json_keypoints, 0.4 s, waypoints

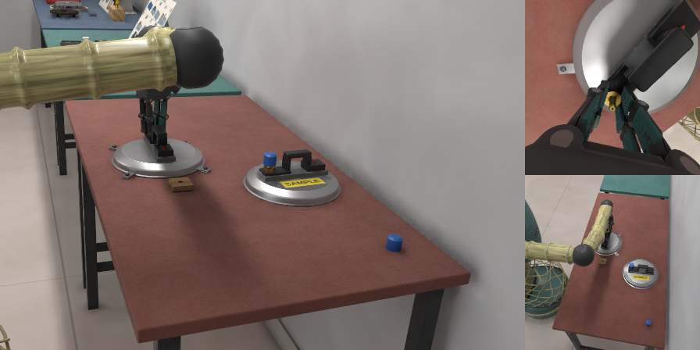R 673 145 71, 0 0 -100, -96 -28 0, 23. Camera 130 -1344 605, 48 79 -39, 87 -49 7
{"arm": {"points": [673.0, 144.9, 190.9, 693.6, 150.8, 70.9, 652.6, 138.8, 70.9]}}

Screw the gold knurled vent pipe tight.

{"arm": {"points": [672.1, 145.7, 191.7, 700.3, 152.9, 71.7, 644.2, 138.4, 71.6]}}
